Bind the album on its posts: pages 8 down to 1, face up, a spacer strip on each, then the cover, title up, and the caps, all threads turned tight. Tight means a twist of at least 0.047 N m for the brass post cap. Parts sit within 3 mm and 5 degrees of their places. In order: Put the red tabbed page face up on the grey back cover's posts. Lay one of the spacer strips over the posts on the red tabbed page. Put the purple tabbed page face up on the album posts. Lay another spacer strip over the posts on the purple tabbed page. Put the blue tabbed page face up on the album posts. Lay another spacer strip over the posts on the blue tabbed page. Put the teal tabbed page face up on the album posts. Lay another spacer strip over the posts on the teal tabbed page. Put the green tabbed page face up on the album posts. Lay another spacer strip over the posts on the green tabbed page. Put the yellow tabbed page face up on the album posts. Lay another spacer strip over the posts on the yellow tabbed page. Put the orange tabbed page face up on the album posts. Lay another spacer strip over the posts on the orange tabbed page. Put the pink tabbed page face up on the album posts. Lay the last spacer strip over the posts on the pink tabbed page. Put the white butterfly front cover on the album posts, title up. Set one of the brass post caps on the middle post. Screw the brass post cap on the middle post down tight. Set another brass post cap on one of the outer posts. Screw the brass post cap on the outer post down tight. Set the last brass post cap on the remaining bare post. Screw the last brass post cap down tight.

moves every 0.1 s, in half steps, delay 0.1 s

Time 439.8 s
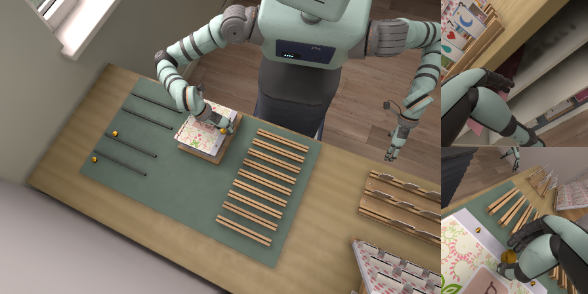C567 R481744369501600501592500461028t513519604i518560605m503560606e428728434 L635777360500600501526499597081t513510603i518411604m503410605e675730448

R500498500500444500500
R501498503500442500500
R499496502500452500500
R499496502500472500500
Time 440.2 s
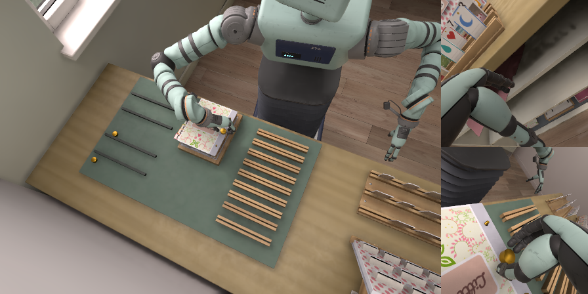C567 R481744368500600500600500497028t513519604i517560605m503559606e427722427 L635777360500600501526499597081t513510603i518411604m503410605e675730448

R501496503500490500500
hold
hold
Rm500499500
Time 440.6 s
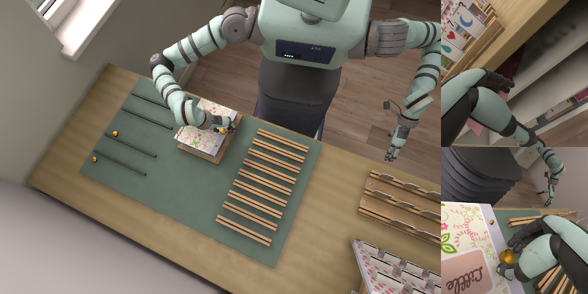C567 R481744368500600500599500510028t513519604i517560605m503559606e427720425 L635777360500600501526499597081t513510603i518411604m503410605e675730448

Rt500504500i500495500m500494500
hold
Rt500504500i500495500m500494499
Rt500504500i500495500m500494499
Ri500495500m500499500
Rt500499500i500499500
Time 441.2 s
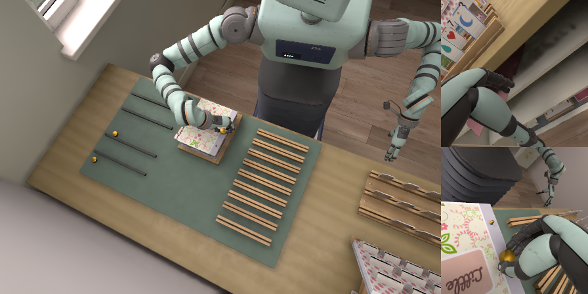C567 R481744368500600500599500510017t513523604i517554606m503553606e427720425 L635777360500600501526499597081t513510603i518411604m503410605e675730448

Rt500504499i500497499m500498499
Rt501509497i500495498m500496498
hold
Rt501509498i500494498m500495498
R500498500498502499500
R500498500498508499500
R499498502500518500500t500508498
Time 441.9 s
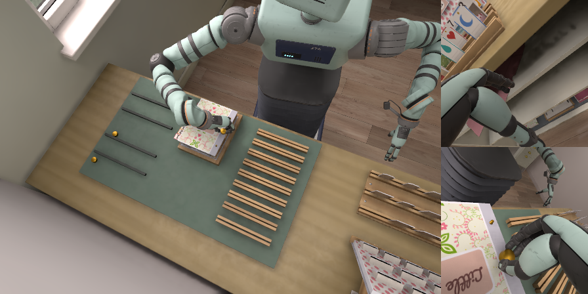C567 R481744368500600500600500509015t513525604i518552605m503552605e427720425 L635777360500600501526499597081t513510603i518411604m503410605e675730448

R499498502500530500500
R500498500500536500500
R500498500500540500500t501510497i499493498e504524524
R499498502500530500500t502512497i499492498m501494498
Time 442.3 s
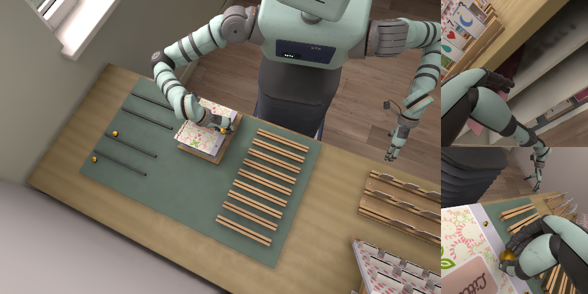C567 R481744368500600500599500486015t512525604i518552605m503553605e427723429 L635777360500600501526499597081t513510603i518411604m503410605e675730448

R499498502500514500500
Rt504512497
hold
hold
R498498499499508502500
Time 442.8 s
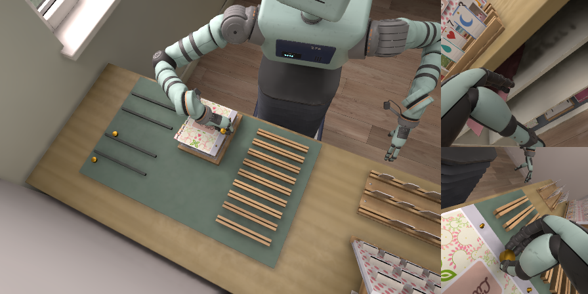C567 R481744368500600500597500476015t511525604i518552605m504553605e428725432 L635777360500600501526499597081t513510603i518411604m503410605e675730448

R500498500499522502500
R500498500500530500500
R498498499500532500500t506512496
R498498499500526500500
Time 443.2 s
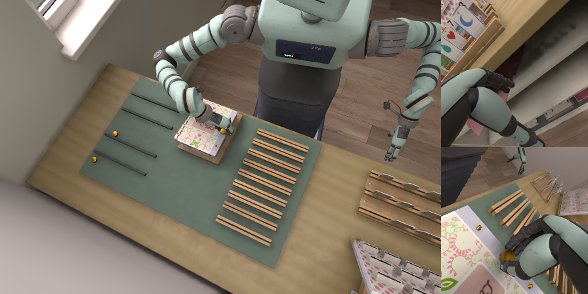C567 R481744368500600500593500463015t510525604i518551605m504553606e428726434 L635777360500600501526499597081t513510603i518411604m503410605e675730448

hold
hold
Rt508513497i499492497
Rt507519493i499488495m500491496
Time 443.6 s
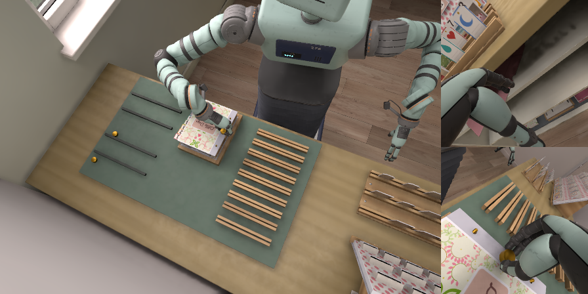C567 R481744368500600501588500453015t512525604i518552605m504553605e428728435 L635777360500600501526499597081t513510603i518411604m503410605e675730447

Rt507524490i498484493m500489495
R497498501499506502500t506525490
R497498501499514502500
R498498499498524499500
R497498498498534499500t507525490i500485494
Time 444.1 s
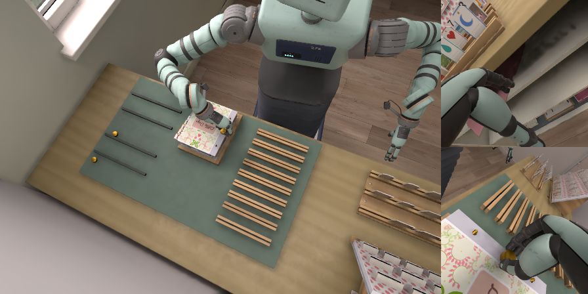C567 R482744369499600501586501449014t512526604i517551605m503553605e428728436 L635777360500600501526499597081t513510603i518411604m503410605e675730447

R497498498500540500500
R497500498500540500500
R492500497499524502500t500519492m501487495
R489500498499510502500t495511494m501490496
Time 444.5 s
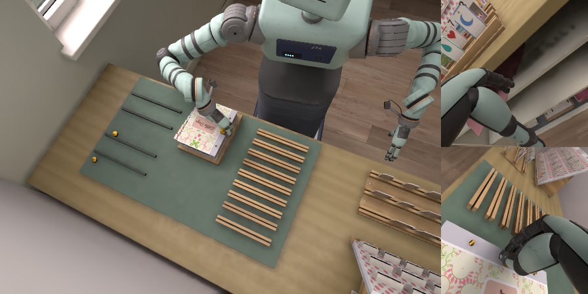C567 R483744369500600500570500428000t520538600i517546603m503552605e429731439 L635777360500600501526500597081t513510603i518411604m503410605e675731447

Rt494509496i500487495m500489496
hold
R496498502500500500500m500489496
Rt494510496i498486494m501488496
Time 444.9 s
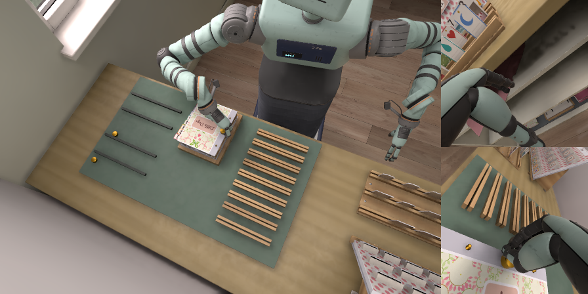C567 R483744368500600500567500426000t522541599i519546604m503551605e429731439 L635777360500600501526500597081t513510603i518411604m503410605e675731447

Rt495511495
hold
R498498503t495511494i499485493m501488495
Rt495512494
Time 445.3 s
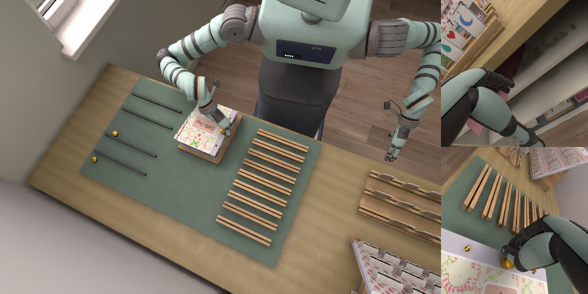C567 R483743368500600500567500426000t521541600i517546604m503550606e429731439 L635777360500600501526499597081t513510603i518411604m503410605e675730447

hold
Rt496511494i501486494
Rm502489495
Rt496506495i502489495m501492496
Rt495493501i503501500m501501499
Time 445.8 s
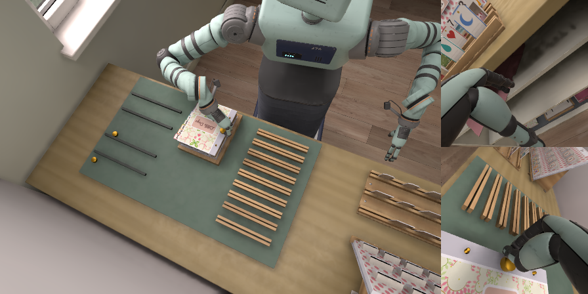C567 R483743368500600500567500426000t520542600i514545604m503548605e429731439 L635777360500600501526499597081t513510603i518411604m503410605e675730448

Rt494478504i502512502m500510500
Rt494475504i501517502m500512500
Rt492472505i501514502m500512500
Rt491476503m500506500
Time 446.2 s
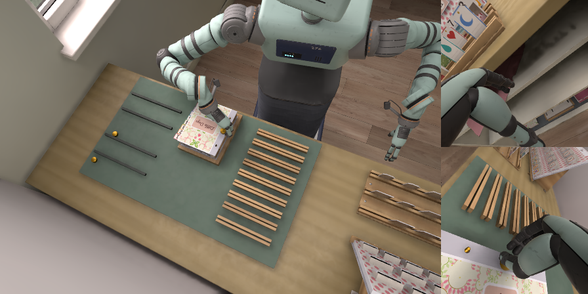C567 R483743369500600500567500426019t517526602i516558606m503557605e429731439 L635777360500600501526500597081t513510603i518411604m503410605e675730448

Rt495489501i501502500m500502500
Rt500501500
R499496502t502506500i501499499
R493498500
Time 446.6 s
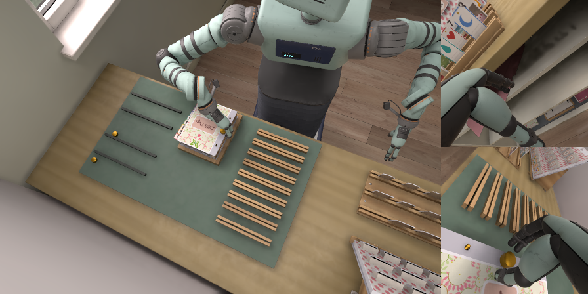C567 R482744368500600500567500426036t512513604i517562606m503561605e429731439 L635777360500600501526499597081t513510603i518411604m503410605e675730447

R493500500
Rt500502501i500499500
R499492502
R500486500
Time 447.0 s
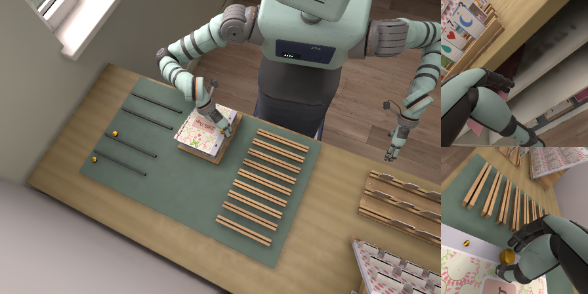C567 R481744368500600500567500426031t513517604i518561606m503561605e429730440 L635777360500600501526499597081t513510603i518411604m503410605e675730448

R502476501
R501466503
R501466503
R499474502
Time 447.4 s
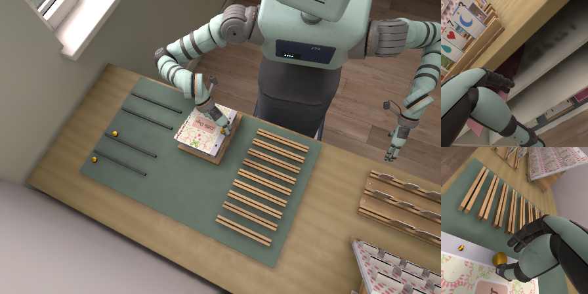C567 R481738368500600500567500426030t513518605i517560606m503561605e428728438 L635777360500600501526499597081t513510603i518411604m503410605e675730448

R499484502
R501492503
hold
hold
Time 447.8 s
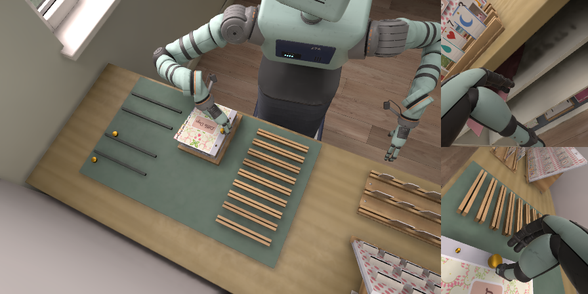C567 R481736368500600500567500426030t513518605i517560606m503561605e427726436 L635777360500600501526499597081t513510603i518411604m503410605e675730448

R500498500500498500500
R500498500500486500500
R502496501500470500500
R501496503500448500500
R499498502500430500500
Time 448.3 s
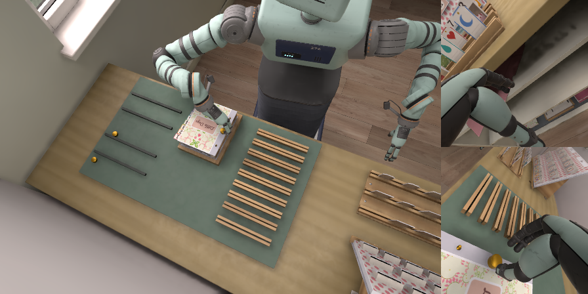C567 R481736368500600500575500434030t513518605i517560606m503561605e427725435 L635777360500600501526499597081t513510603i518411604m503410605e675730448

R499498502500422500500
R501496503500420500500
R502496501498420499500e503468447
R500496500498424499500
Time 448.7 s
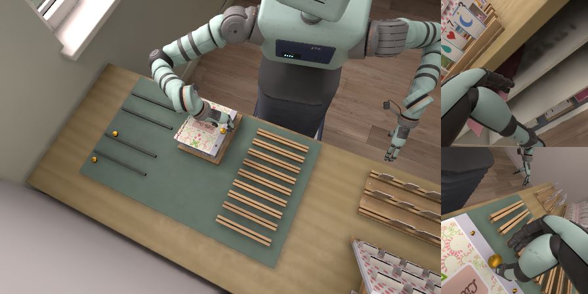C567 R481736368500600501599500485030t513518605i517560606m503561605e426719428 L635777360500600501526499597081t513510603i518411604m503410605e675730448

R499498502500438500500
R501498503499454502500
R501506503499462502500
R498516503500464500500
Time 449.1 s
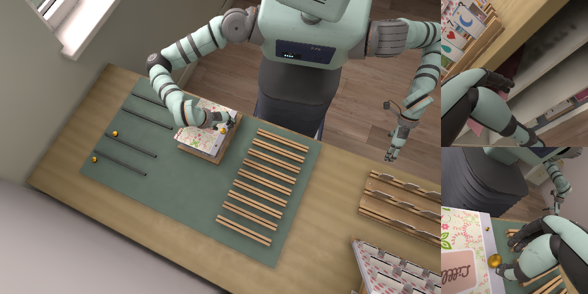C567 R481736368500600500595500532030t513518605i517560606m503561605e427712419 L635777360500600501526499597081t513510603i518411604m503410605e675730448

R497522501500464500500
R499524502500466500500
R501520503500472500500
R499514502498480499500
